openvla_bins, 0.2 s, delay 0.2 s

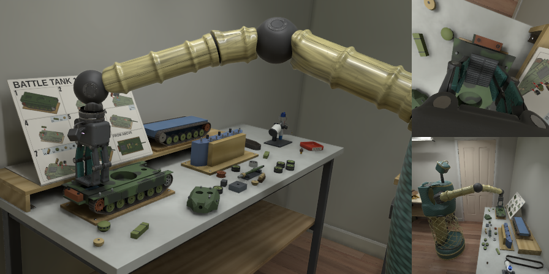R -300 98 1095, -7 96 27, -79 -22 57, 53. Camera 512, 7 -96 -26

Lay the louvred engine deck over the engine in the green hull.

128 128 128 128 128 128 117
